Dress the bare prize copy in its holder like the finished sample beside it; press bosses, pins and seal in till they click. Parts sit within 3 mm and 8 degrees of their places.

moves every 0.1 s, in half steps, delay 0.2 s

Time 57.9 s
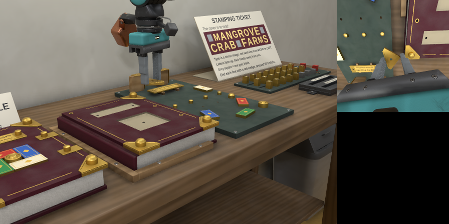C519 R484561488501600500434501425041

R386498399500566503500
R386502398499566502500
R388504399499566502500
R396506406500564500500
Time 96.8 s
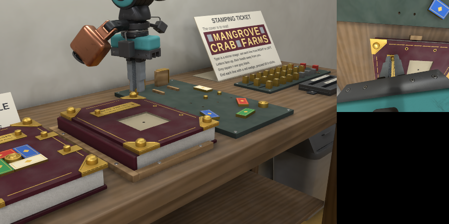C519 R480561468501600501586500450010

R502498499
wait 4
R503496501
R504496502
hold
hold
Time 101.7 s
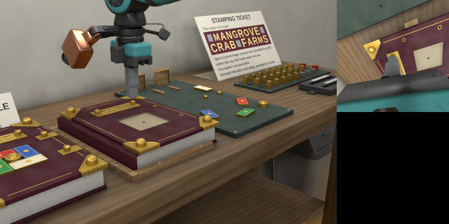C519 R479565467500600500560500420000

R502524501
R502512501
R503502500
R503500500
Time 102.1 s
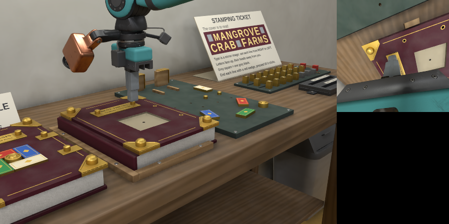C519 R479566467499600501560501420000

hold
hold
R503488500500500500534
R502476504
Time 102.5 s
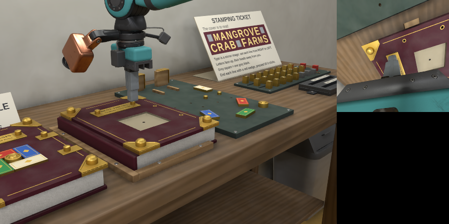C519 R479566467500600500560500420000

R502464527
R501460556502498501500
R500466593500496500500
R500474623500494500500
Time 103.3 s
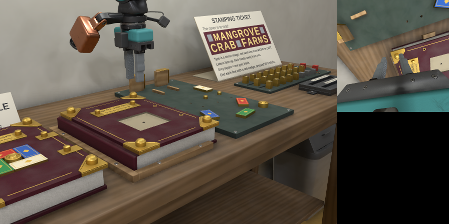C519 R479558494500600500564500423034

R501498649502492501500
R502502630
R503506600501494498500
R500510572
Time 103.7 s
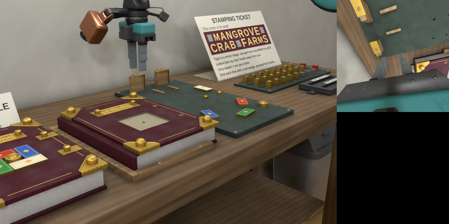C519 R479558520500600499567500426034

R501508541
hold
hold
hold
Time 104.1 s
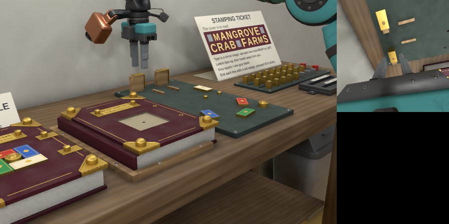C519 R479560530500600500568500427034

hold
hold
hold
R500498497
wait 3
R500510497
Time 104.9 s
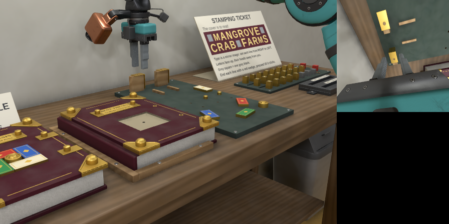C519 R478560530500600500568500427034

R501524499500498500500
R501530499
R501526499
hold
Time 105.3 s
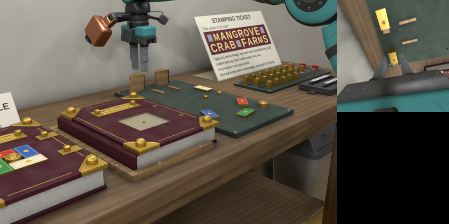C519 R478563530500600500569500427034

hold
R501498499
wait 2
R501498499501500501483
hold
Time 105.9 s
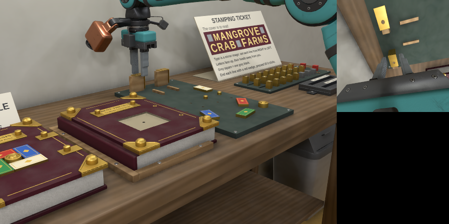C519 R478565530500600500569500427034

R501496499
hold
R501490499500500500495
R501476499
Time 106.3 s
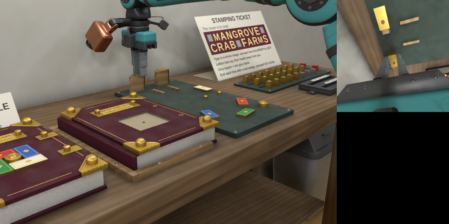C519 R478565530500600500569500427022

R501454499
R501428499
R507422479
R517430444
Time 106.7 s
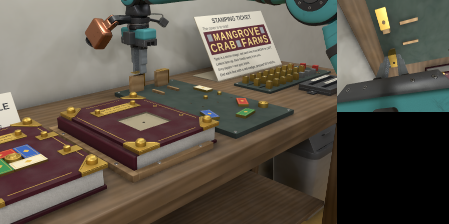C519 R478561530500600500569500427022

R527454405
R538480370
R545504355
R545522349
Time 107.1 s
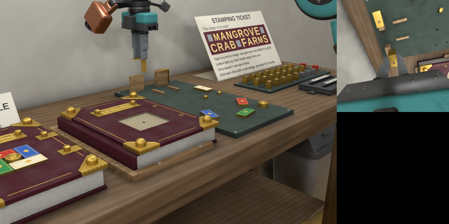C519 R481550520500600501569500427022

R545530349
R545536349
R544538356
R540538369
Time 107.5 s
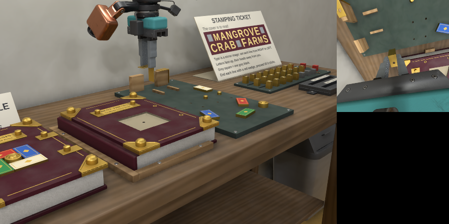C519 R489555494500600501569501427022

R532536395
R524532423
R516522452
R509510476
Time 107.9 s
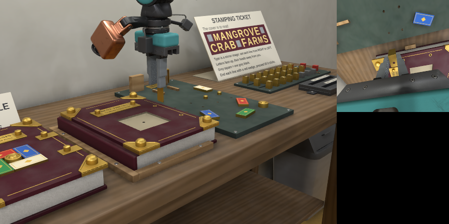C519 R495561473500600501569501427022

hold
hold
hold
R501498499
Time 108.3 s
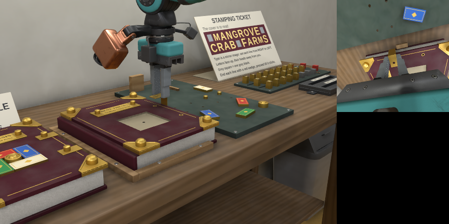C519 R496564468500600500569500427022

R501500499
R498510496
R497520494
R496526496
R497522497
R498514496
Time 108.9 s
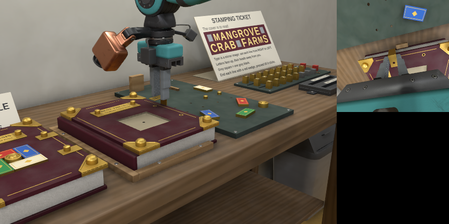C519 R496566468500600500569500427022

R498504496
R498500496
hold
hold
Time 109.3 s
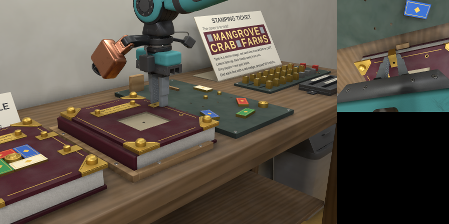C519 R495569467500600500569500427022

R501498499499498501510
R501498499499498501509
hold
R501498499500500500500
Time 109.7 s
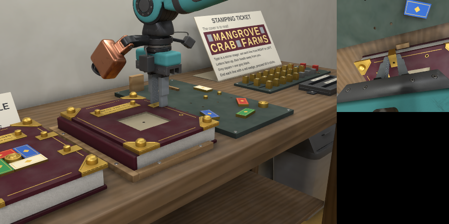C519 R495569467500600500569500428022

hold
hold
R501492499
R501480499
R509470508
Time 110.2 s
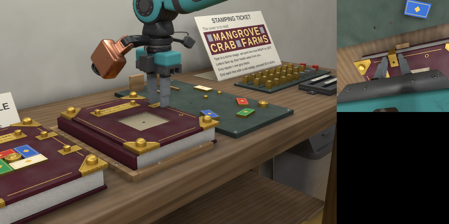C519 R495569467500600500569500428031

R523468525
R541476550
R558486572
R571496588
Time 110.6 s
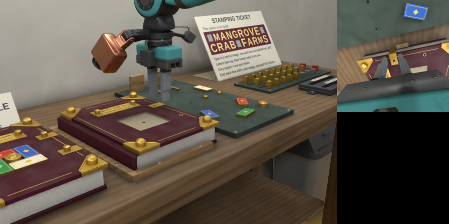C519 R497565469500600500569500428031

R580504599500498500500
R584512603
R584516606
R580520599
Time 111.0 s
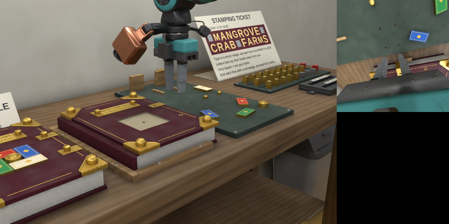C519 R509565485500600500570500428031

R574520591
R561522572501498499500
R545522554
R527518532
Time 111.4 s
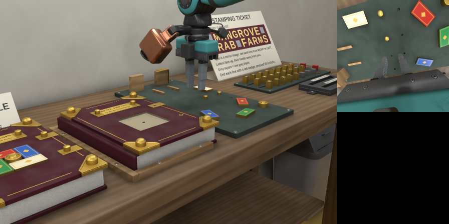C519 R522568502499600499570500429031

R513510515
hold
hold
hold
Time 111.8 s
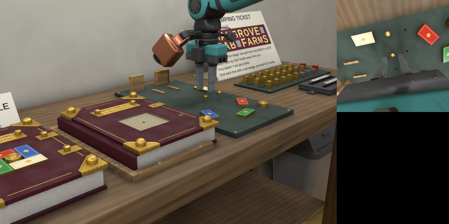C519 R527572508500600500571500429031

R501510499501500501493
R501524499
R501530499
R500526497
hold
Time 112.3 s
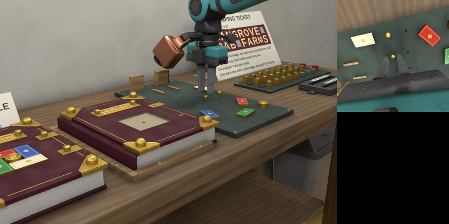C519 R527574508500600500571500429024

hold
hold
R501498499
hold
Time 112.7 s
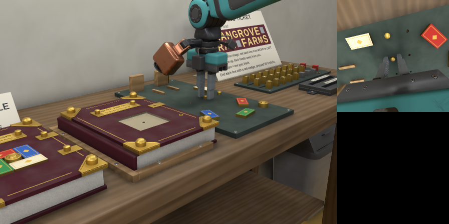C519 R527577508500600500571500429024

R501498499500500500476
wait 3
R501496499
R501486499
R499474496
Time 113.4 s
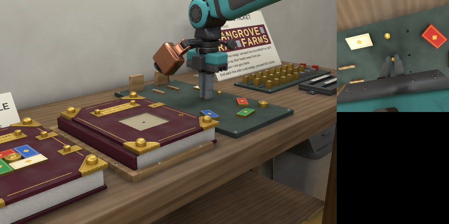C519 R527577508500600500571500429010

R487462482
R472456463
R452454438
R436456417
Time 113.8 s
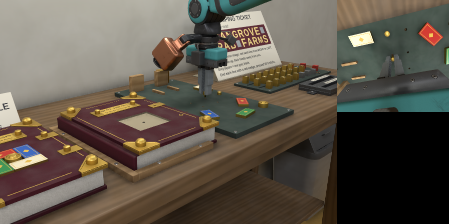C519 R525572505500600500571500429010

R423460401
R416462391
R414466388
R412470387
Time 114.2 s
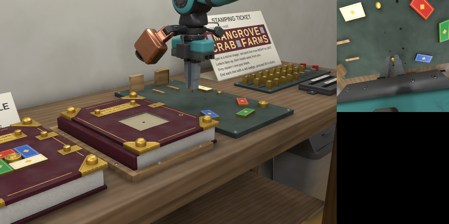C519 R513565490500600501570500429010

R418478395
R428484408
R445492428
R461500449
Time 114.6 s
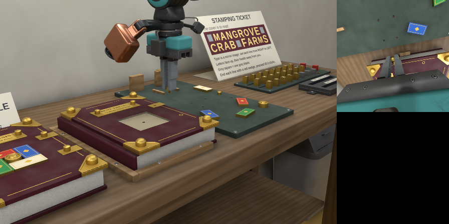C519 R498561472500600501571500429010

R479502470
R492502486
hold
hold
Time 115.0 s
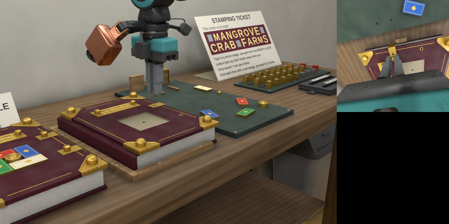C519 R493561465500600500571500429010

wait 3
R501498501
hold
hold
R503496500
hold
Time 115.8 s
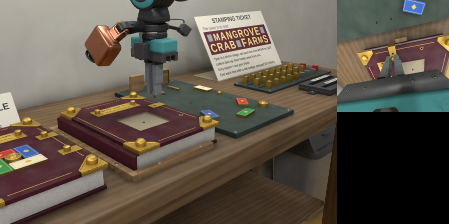C519 R493561465500600500571500429010

hold
R503510500
R503522500
R503528500
R501524499500502500500
R501520499500512500500
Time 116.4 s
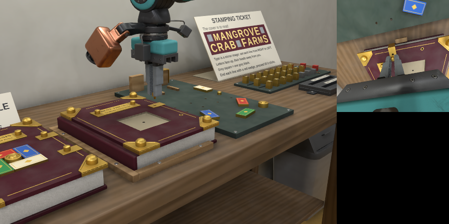C519 R493564465500600500571500429010

R501518499500524500500
R503518500500536500500
R503522500500542500500
R503522500498542499500
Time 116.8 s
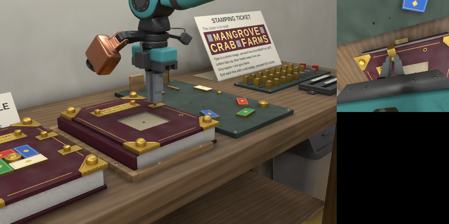C519 R493567465500600500564500423010

R503518499498542499500
R503502499500538500500
R503492499500532500500
R503490499500522500500
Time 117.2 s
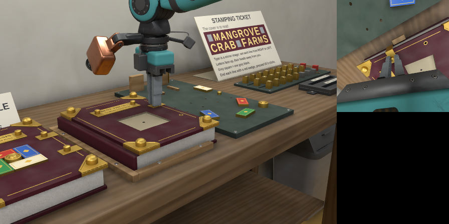C519 R493568465500600500543500410010

hold
hold
R503490499502500501500
hold
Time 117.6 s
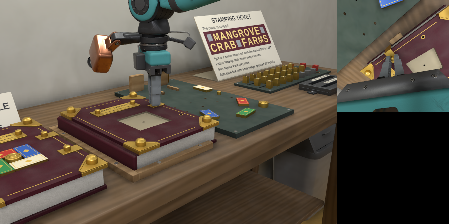C519 R493568465500600499532500405010

hold
R503490499500500500524
hold
hold
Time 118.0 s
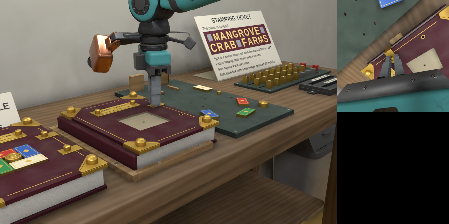C519 R493568465500600500532500405010

hold
R502498501
R502488501
R503476503
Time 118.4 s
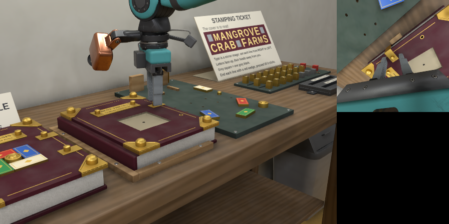C519 R493567465500600500532500405034

R503468522500496500500
R504466550500492500500
R504470586500488500500
R507476611500484500500
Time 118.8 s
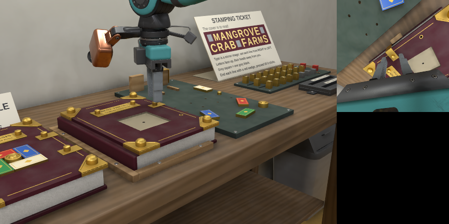C519 R493563467500600500533500406034

R508480630500482500500
R510484640500480500500
R508486644500480500500
R510490647500480500500
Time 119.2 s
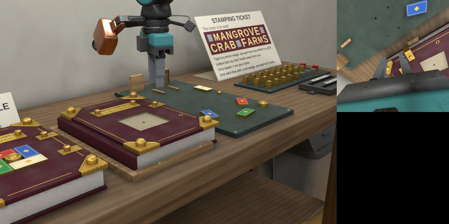C519 R494560486500600500542500409034

R510492647502480501500
R510494647503478499500
R509496645503478499500
R508498643501478498500
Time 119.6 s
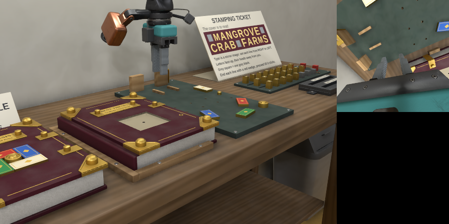C519 R495558512500600499553500415034

R508500632500480500500
R507502618500482500500
R506506589502484501500
R504508564503488500500
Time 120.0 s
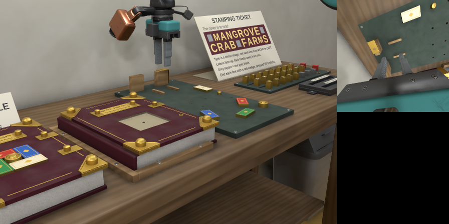C519 R496558536500600499563499423034

R504506535
hold
hold
R500498497500500500500
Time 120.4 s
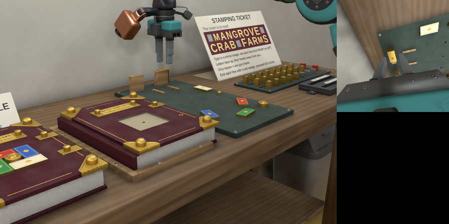C519 R497560547500600500568500427034

hold
R500500497
R500512497
R500524497
R500528497
